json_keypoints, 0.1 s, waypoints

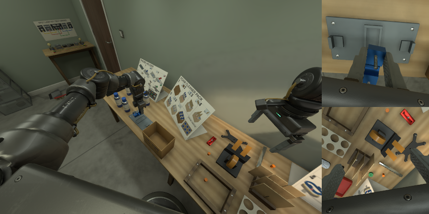R 421 -290 376, 0 0 -100, 96 27 0, 110. L 640 305 103, -1 -1 -100, -65 -76 1, 27. Base. Camera 130 20 726, 68 17 -71, 24 -97 0
{"right": {"points": [421.4, -289.3, 495.9, 359.0, -307.4, 376.0, 484.0, -271.7, 375.9]}, "left": {"points": [641.1, 305.9, 223.5, 624.7, 287.2, 103.7, 655.6, 323.0, 103.2]}, "base": [0.0, 0.0, 0.000]}

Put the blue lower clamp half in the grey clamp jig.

{"right": {"points": [421.4, -290.0, 495.6, 359.0, -308.4, 375.6, 483.6, -271.3, 375.5]}, "left": {"points": [649.9, 307.0, 183.5, 644.5, 299.1, 63.4, 655.2, 316.0, 63.5]}, "base": [0.2, 0.0, 0.001]}
